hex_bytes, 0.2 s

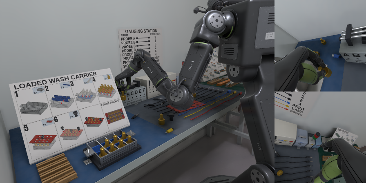R 413 31 1159, 0 100 0, -14 0 99, 96, tips 15 -12 123, 21 106 124, 4 106 125, -13 107 122, -28 104 102. L -93 268 909, -7 100 2, 98 7 -21, 4, tips 16 -39 123, 24 -56 125, 5 -60 125, -10 -42 56, -22 -42 51. Base. Camera 394, -2 29 96, 100 6 0

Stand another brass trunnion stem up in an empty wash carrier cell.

8008008008008008000008008008008008008008008008008008008008008008006739A87EC7F57F97D1FFF800800800800800800800800800800800800800800800800800800
